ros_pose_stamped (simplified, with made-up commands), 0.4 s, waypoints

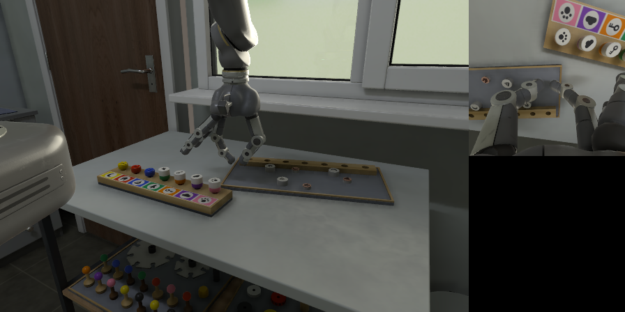R 573 -161 85, 0 0 -100, 6 100 0, 10, tips 0 -18 176, 30 125 157, 0 15 178, -30 125 157. Base. Camera -116 -360 351, 90 27 -35, 28 -96 -2
pose: {position: {x: 0.5729, y: -0.1611, z: 0.0851}, orientation: {x: -0.031, y: -1.000, z: -0.002, w: 0.002}}
gripper: {position: 0.0103}
thumb: {thumb_x: 0.0000, thumb_y: -0.0182, thumb_z: 0.1756}
index: {index_x: 0.0303, index_y: 0.1245, index_z: 0.1569}
middle: {middle_x: 0.0000, middle_y: 0.0154, middle_z: 0.1779}
ring: {ring_x: -0.0303, ring_y: 0.1247, ring_z: 0.1568}
base: {forward: 0.0000, left: 0.0000, turn_left: 0.000}

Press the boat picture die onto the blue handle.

pose: {position: {x: 0.6159, y: -0.3093, z: 0.0701}, orientation: {x: -0.032, y: -0.999, z: 0.000, w: 0.000}}
gripper: {position: 0.0102}
thumb: {thumb_x: 0.0000, thumb_y: -0.0187, thumb_z: 0.1755}
index: {index_x: 0.0303, index_y: 0.1242, index_z: 0.1570}
middle: {middle_x: 0.0000, middle_y: 0.0158, middle_z: 0.1780}
ring: {ring_x: -0.0303, ring_y: 0.1243, ring_z: 0.1570}
base: {forward: 0.0002, left: 0.0000, turn_left: 0.000}
